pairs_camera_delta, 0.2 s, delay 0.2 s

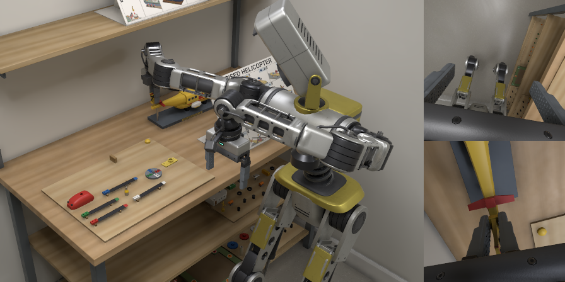R -225 -167 2268, -2 85 53, 66 41 -63, 13. L 38 87 1497, -2 84 54, -71 -39 58, 110. Base. Camera 1200, 2 -84 -54

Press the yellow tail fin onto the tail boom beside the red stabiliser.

R: position x=-1 y=+3 z=+2 rotation rx=+0.1 ry=+0.0 rz=+0.1 grip=-13 | L: position x=+0 y=+0 z=+0
